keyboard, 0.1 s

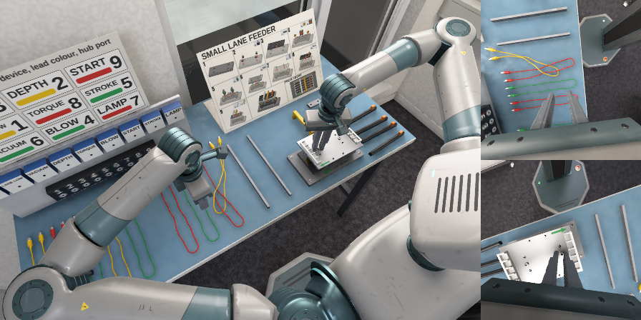R 231 806 545, 0 100 0, -100 0 -5, 13. L -143 736 325, 0 100 0, 50 0 -87, 32. Base. Camera 1775, -4 85 52, 100 4 0

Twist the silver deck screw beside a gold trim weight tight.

R> q1 x13
